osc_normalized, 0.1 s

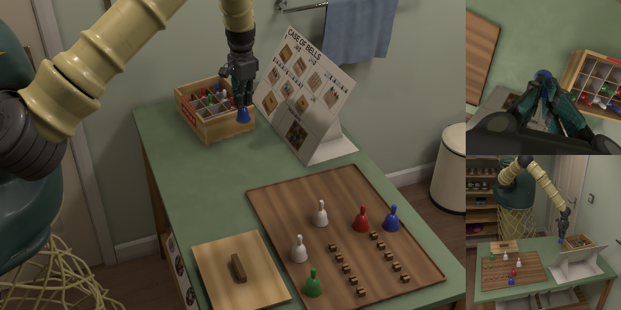R 771 -65 196, -1 0 -100, 25 97 0, 8. Base. Camera -190 -1130 1125, 51 59 -62, 74 -67 -4

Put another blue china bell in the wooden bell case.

[0.034, 0.145, -0.002, 0.000, 0.000, 0.000, 0.89, 0.000, 0.000, 0.000]
